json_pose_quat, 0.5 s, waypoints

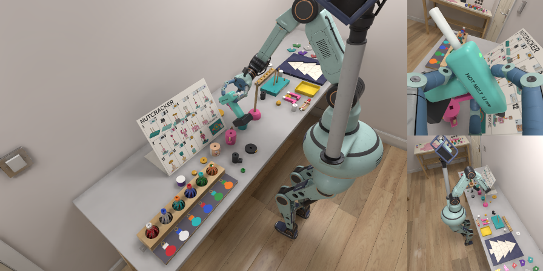R 391 243 245, 1 96 -29, 97 -8 -23, 59, tips 0 -37 146, 31 17 146, -34 20 146. Base. Camera -180 1039 970, 49 -52 -70, -76 -64 -6
{"arm": {"position": [0.391, 0.243, 0.245], "rotation": [0.468, -0.636, -0.490, -0.370], "gripper": 0.059, "thumb": [0.000, -0.037, 0.146], "index": [0.031, 0.017, 0.146], "middle": [-0.034, 0.020, 0.146]}, "base": [0.000, 0.000, 0.000]}

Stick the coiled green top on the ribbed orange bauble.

{"arm": {"position": [0.465, 0.110, 0.232], "rotation": [0.348, -0.629, -0.509, -0.474], "gripper": 0.043, "thumb": [0.000, -0.032, 0.145], "index": [0.027, 0.015, 0.145], "middle": [-0.029, 0.014, 0.145]}}
